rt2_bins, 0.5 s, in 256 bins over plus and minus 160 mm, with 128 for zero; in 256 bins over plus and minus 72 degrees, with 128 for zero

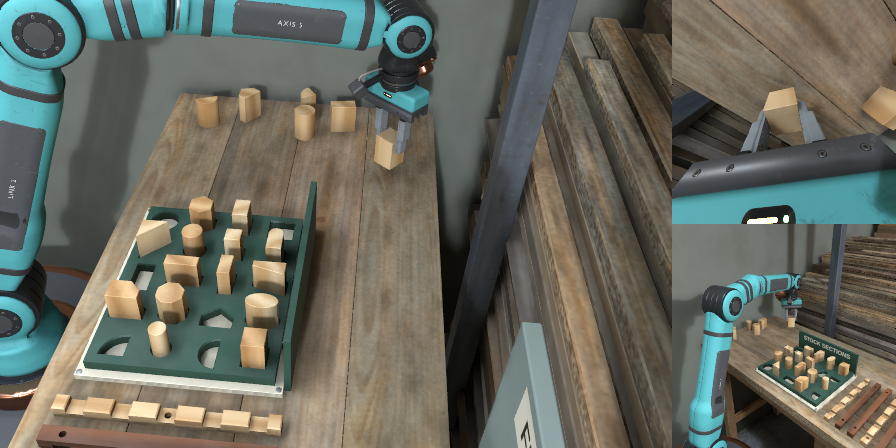R 792 176 80, 0 0 -100, -74 67 0, 38. Camera 695 -863 791, 0 75 -67, 100 3 4

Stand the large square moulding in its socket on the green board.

0 73 67 169 128 128 154 252
